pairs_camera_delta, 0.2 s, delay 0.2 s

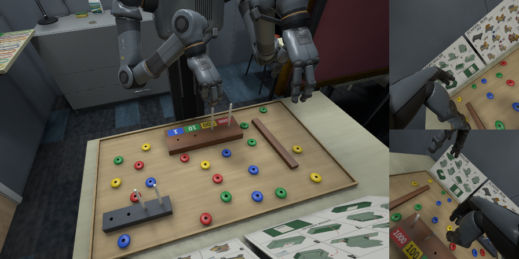R 50 -105 659, 3 66 75, 46 66 -60, 24, tips 17 28 123, 25 68 124, 6 68 124, -13 40 66. L 248 -121 547, 4 69 72, -26 -69 67, 96, tips 17 13 122, 29 -106 123, 6 -107 125, -13 -40 67. Base. Camera 631, -4 -69 -72

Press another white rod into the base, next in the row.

R: position x=-60 y=+45 z=-71 rotation rx=+0.6 ry=+6.7 rz=+7.8 grip=+1 thumb thumb_x=+0 thumb_y=-2 thumb_z=+1 index index_x=+0 index_y=+1 index_z=+0 middle middle_x=+0 middle_y=-1 middle_z=+1 ring ring_x=+0 ring_y=+0 ring_z=+0 | L: position x=-1 y=+0 z=+0 thumb thumb_x=+0 thumb_y=+0 thumb_z=+0 ring ring_x=+0 ring_y=+0 ring_z=+0 | base forward=+0 left=+0 turn_left=+0.0
